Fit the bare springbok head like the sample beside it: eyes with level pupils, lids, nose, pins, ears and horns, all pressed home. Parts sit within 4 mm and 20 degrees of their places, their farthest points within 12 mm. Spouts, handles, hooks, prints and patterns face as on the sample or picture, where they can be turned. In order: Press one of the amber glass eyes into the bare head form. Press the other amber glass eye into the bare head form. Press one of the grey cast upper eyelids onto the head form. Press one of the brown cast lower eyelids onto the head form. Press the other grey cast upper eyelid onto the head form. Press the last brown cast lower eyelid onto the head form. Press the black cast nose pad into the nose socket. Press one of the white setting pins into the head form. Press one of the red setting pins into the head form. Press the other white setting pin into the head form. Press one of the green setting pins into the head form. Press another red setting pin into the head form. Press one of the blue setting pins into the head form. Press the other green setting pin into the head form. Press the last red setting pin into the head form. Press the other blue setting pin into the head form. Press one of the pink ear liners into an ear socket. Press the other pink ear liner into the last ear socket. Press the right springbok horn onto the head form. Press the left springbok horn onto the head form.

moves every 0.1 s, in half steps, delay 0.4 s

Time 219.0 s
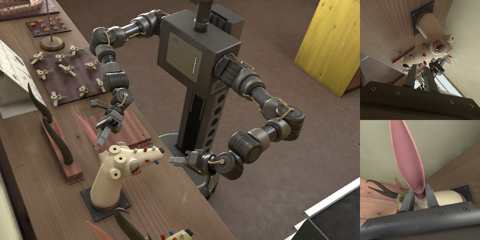C543 R454733456471522407448578534026e441703577 L521731445425551543437426478019e618694469

R520520492506492499500
R525526489507490497500
hold
R525526489 L503504495
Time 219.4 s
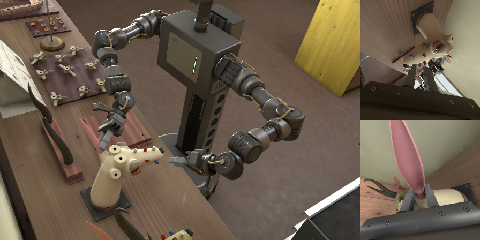C543 R456735454471522407448578534026e444705575 L521731445425551543437426478019e618694469

R525526489508492500500 L506504493
hold
hold
hold
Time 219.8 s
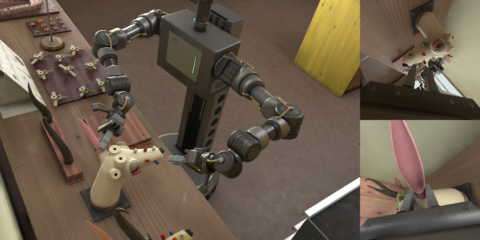C543 R456735454472521406448579533026e444706575 L520731446425551543437426478019e618694469

hold
R511512494504496499500
R500502500500500500500 L499504494
R498498502
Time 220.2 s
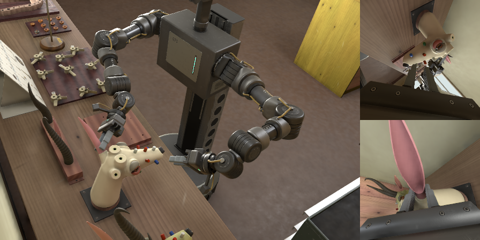C543 R456735454472522406447578534026e444705575 L521731446425551542437426478019e618694469

R498498500500500500500
R500498500
R498498502 L496498501
hold
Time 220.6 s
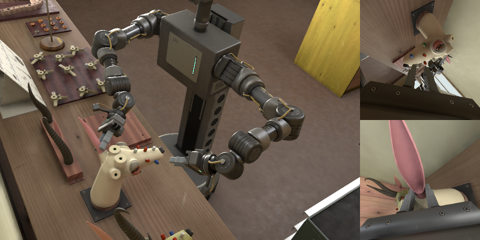C543 R456735454472522406447578534026e444705575 L522731445425551542437426478019e618694469

hold
R498498502500502500511 L500500502
hold
hold
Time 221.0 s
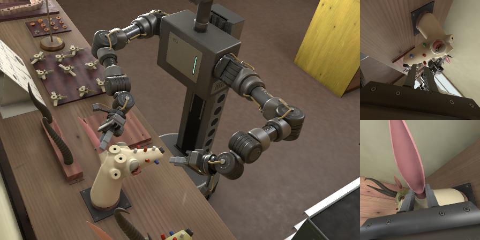C543 R456735454472522406447578534026e443705575 L521731445425551542437426478019e618694469

R500500500 L502500500
R505498505500498500500 L502500500496500501500
R509496514 L500496502490500506500
R510492531e480488514 L492490507481500510500
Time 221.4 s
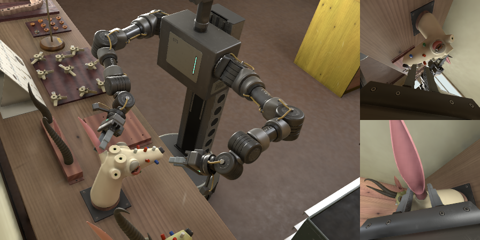C543 R456735454471522407447578534037e443705575 L521731445425551543437426478019e618694469

R512490546e475482521 L483482513471500512500
R510484564501498496500 L469472522464500515521
R502478584504496491500 L457466529462500514500
R484472599505494487500 L445462537462500514500e509492504
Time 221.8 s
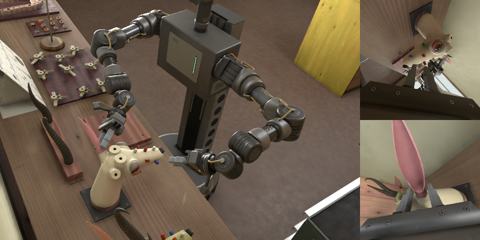C543 R457734456472522407447578534037e442705576 L521731445424551541438424481019e619695469

R468472608505494485500 L435462545462500514500e500484502
R455476611507494485500 L425466553462498512500e484478499
R451482612507494487500 L418472558461498510500e471474494
R447486611506494489500 L411480560461500510500e453472490
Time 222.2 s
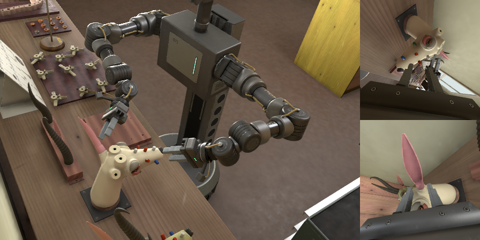C543 R458731470474524406449579534037e435701583 L514726449419552528446416500040e623695470

R447490611506494489500 L409488562461500508500e441466489
R447496611506496489500 L406500563462500506500
R449500612506496489500 L406508563464498506500
R449504612504496491500e462504625 L406520563464498504500
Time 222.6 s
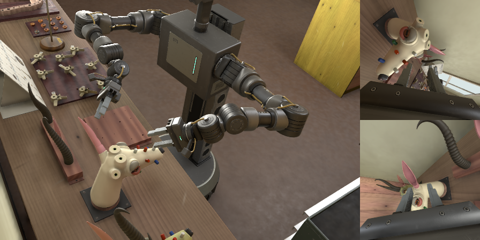C543 R450726491481530406455582535037e420698601 L499719460415551514452415523040e620691470

R450508614506496491500e470504635 L407530561464498504500
R452514614506496491500e478514635 L409538558467500503500
R455518613506496491500e488520639 L412546554469498501500
R457522613506496491500e497524643 L415550553469498501500
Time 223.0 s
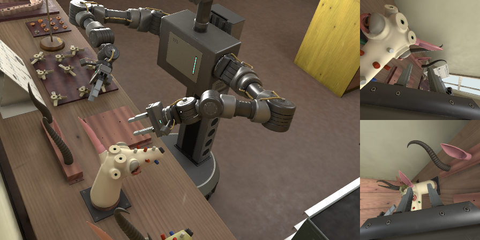C543 R440725513485534407460584537037e409697624 L481720472413550501456422544040e606685468

R458524614506496491500e507528643 L417556551467498501500
R461528612505496489500e518528641 L418562547467498499500
R465532613506496489500 L421568544470498497500
R467536612506496489500 L422572540470498497500
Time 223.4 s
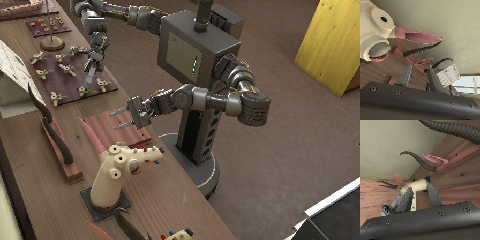C543 R431728535490538408464585539037e405699650 L462728483413548489456433560040e583681467

R471540612506496489500 L424576538470498497500e375534546
R474544609506496489500 L427578535468496497500
R479544606509496488500 L428578531468496495500
R484540593509496488500 L428582527466496495500
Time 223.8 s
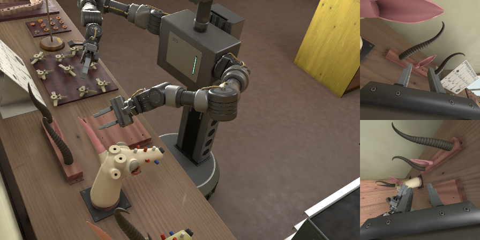C543 R423734558495542409469585541037e407704678 L446740492413545478455448572040e558683471

R488532571509494488500 L430582521465496492500
R494522544508496490500 L435580514463496492500
R498512520506498491500 L441568505465496490500e422548573
L455550498469496491500e439538562
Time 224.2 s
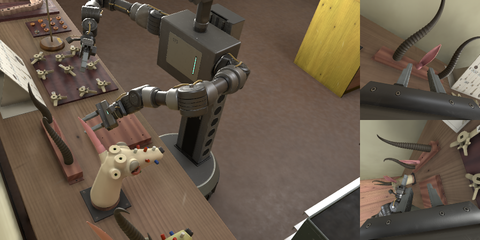C543 R418742579501547412475586545037e417710701 L431756499415542467452466581040e534691481

L469530493475496492500e459528546
R502500500 L483516492483496494500e473518531
L491506494e486508515
L497502497496498499500
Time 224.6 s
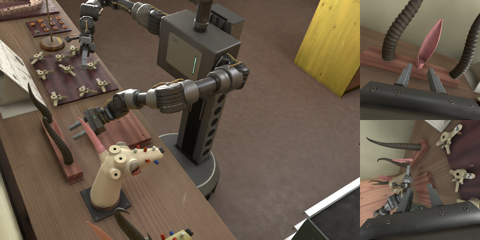C543 R417746587506550414479585548037e423711709 L418771502418537456449489585040e516702495

hold
hold
hold
hold
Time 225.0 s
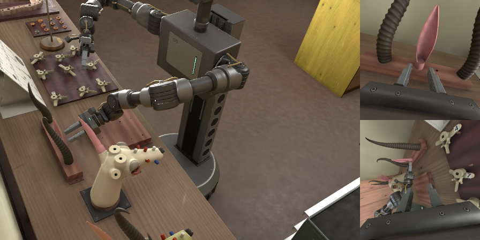C543 R417747588506550414480585548037e423711710 L415774501421535450447500585040e510706502

hold
L502500498
hold
hold
L500498498
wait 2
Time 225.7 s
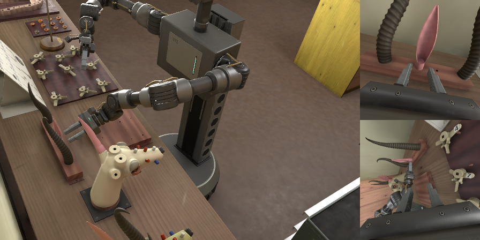C543 R417746588506550414480585548037e423711710 L415774501421534450447500585040e509706502

L489504494
L476508487
L465512480500502500500e496518507
L462512477e495528503
L471510481e496526499
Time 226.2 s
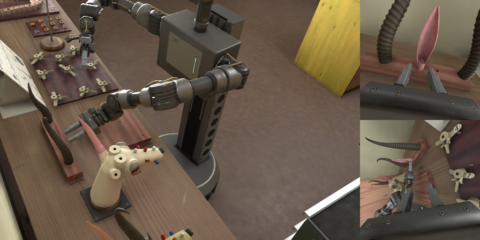C543 R417746588506550414480585548037e423711709 L415774501421534450447500584040e510706502

L484506490e497514503
L495502497
hold
hold
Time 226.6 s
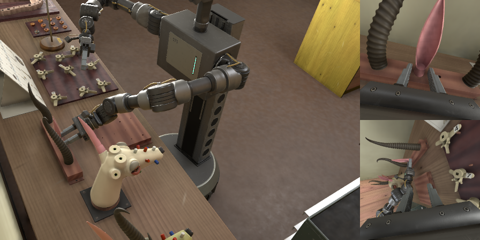C543 R417747588506550414480585548037e423711709 L408776497420534450447500585040e509709504

L500498498500500500460
hold
hold
L500500500
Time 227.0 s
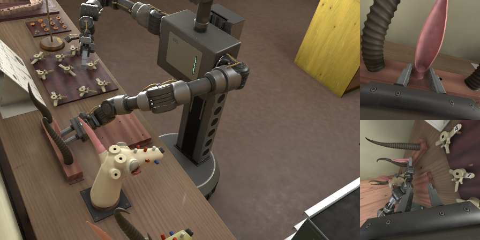C543 R417746588506550414480585548037e423711709 L407777496420534450447500585040e508711504

L500498500
L500490500
L502476500
L502460500
L504446501502500502500
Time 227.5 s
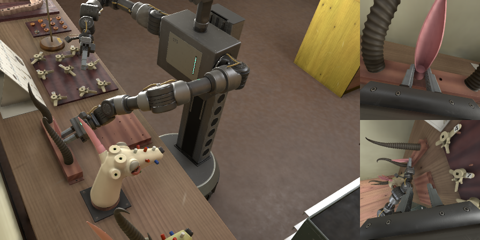C543 R417746588506550414480585548037e423711710 L407777496420534450447500585026e508711504

L523428499509500506500
L544414495516502510500
L565410492518502510500
R502498498 L578414489519502508500e576432435
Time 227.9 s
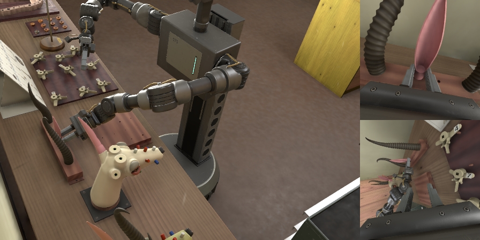C543 R417746588506550414480585548037e423711709 L407774496420534450447500585026e509708503

L585416486517502508500
L588420483515502507500
L591424479513502507500
L592426473513502507500
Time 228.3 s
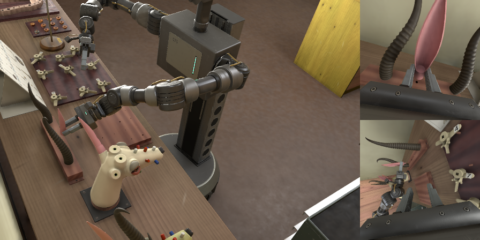C543 R417746588506550414480585548037e423711710 L414757495418534454448490585026e517698494

L589430466513502505500e606452454
L588432462513502505500e611456459
L590434456513502505500
L588436452513502505500
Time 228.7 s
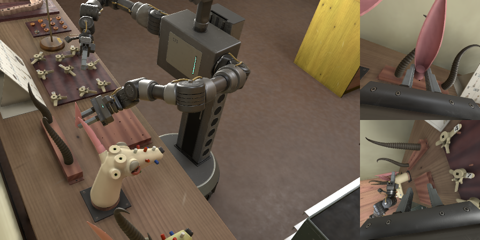C543 R417746588506550414480585548037e423711709 L431741492416534459450479584026e534687482

L588440444515502505500
L585444439515502505500
L583450430515502505500e635512481
L578456423515502505500e627518489
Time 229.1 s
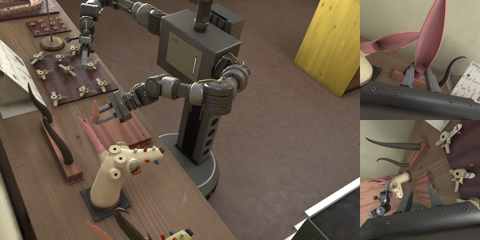C543 R417746588506550414480585548037e423711709 L449728486414534463452470583026e556679473

L572462416515502507500
L563470409517502508500
L553482399517502506500
L545492391519502506500
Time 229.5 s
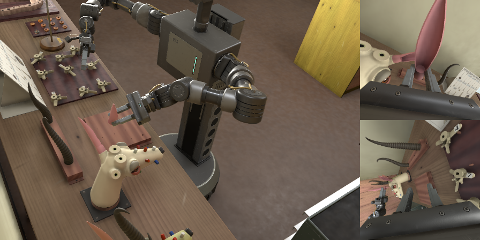C543 R417746587506550414480585548037e423711709 L465717474412535467455460580026e583679468

L531506388519502506500e537530500
L519518387519502506500
L504532390519502506500
L490544395521502507500
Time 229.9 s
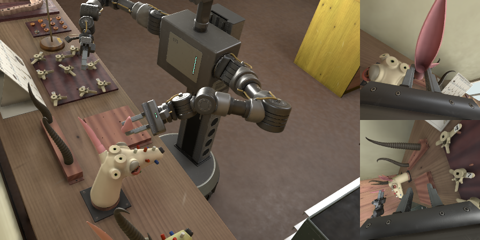C543 R417746587506550414480585548037e423711709 L478711456410534473458450575026e603686467

L477556409525502506500
L469562428525502506500
L469558456523502505500
L475548482518502504500
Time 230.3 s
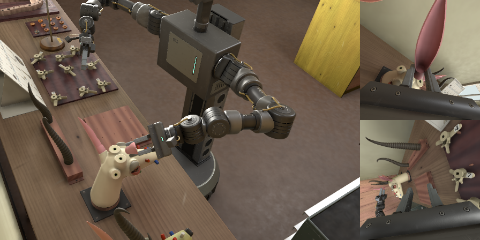C543 R417746588506550414480585548037e423711709 L483713434408534479461438569026e607692466

L485528501512502503500
L495512505506500501500
L499502504
hold
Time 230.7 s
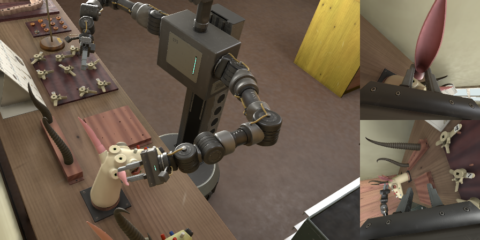C543 R417746587506550414480585548037e423711709 L478725419407533486465426558026e597699463

hold
hold
L498506508
L495510515500502498500
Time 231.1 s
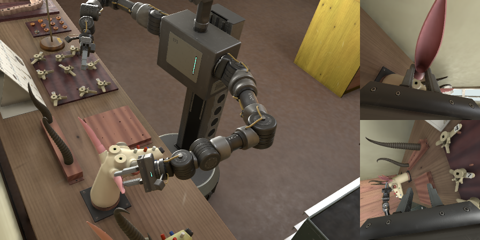C543 R417746587506550414479585548037e423711709 L476729419406533489466423554026e595701463

L493516521
L493516521
L496514518
L497510514500502500500
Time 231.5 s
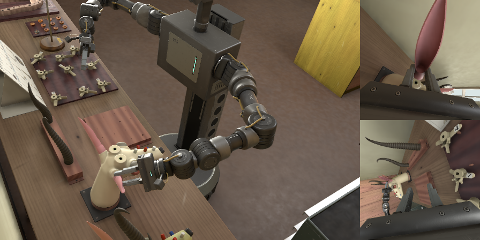C543 R417746587506550414480585548037e423711709 L476729420406533489466423554026e595701463

L497510512
L495512513
L495512515
L495510515
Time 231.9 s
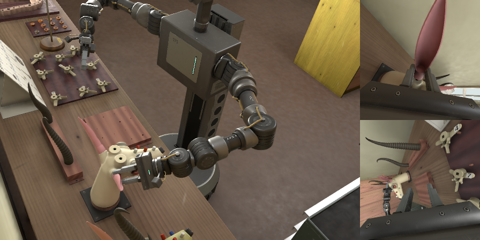C543 R417746587506550414480585548037e423711709 L474732424407534490466423554026e595702463

L495516521500502498500
L492522527503506495500e494492501
L490530537504510493500e488494499
L489536543504514491500
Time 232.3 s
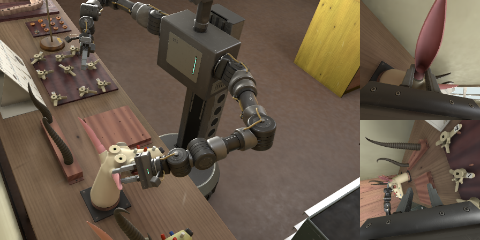C543 R417746587506550414480585548037e423711709 L473735426406534490466423554026e595703463

L489536543506514489500
R497502505 L488536544
L486536544
R496500507
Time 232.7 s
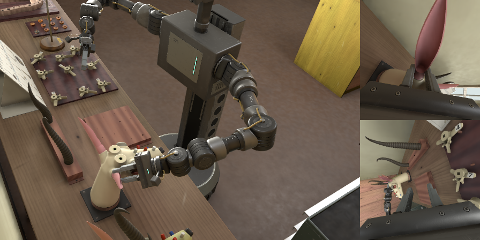C543 R417746587506551414479585548037e423711709 L473735427406533489466423554026e595703463

hold
hold
L486536544
L491526533504510493500
